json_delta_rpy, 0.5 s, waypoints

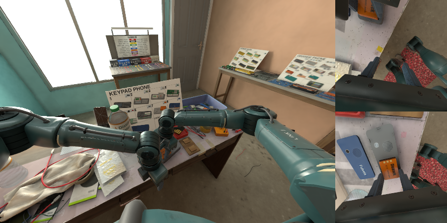R 437 -78 45, -2 12 -99, -87 -49 -5, 41. L 319 -18 62, 0 0 -100, -88 -48 0, 64. Base. Head -14 36. Camera 114 -22 530, 78 -20 -59, -24 -97 0

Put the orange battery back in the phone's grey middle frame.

{"right": {"position": {"x": 2.8, "y": -2.8, "z": -2.5}, "rotation": {"roll": -3.2, "pitch": 1.0, "yaw": -0.1}, "grip": 0.32}, "left": {"position": {"x": 0.1, "y": 0.1, "z": -0.1}}, "base": {"forward": 0.1, "left": 0.1, "turn_left": 0.0}}
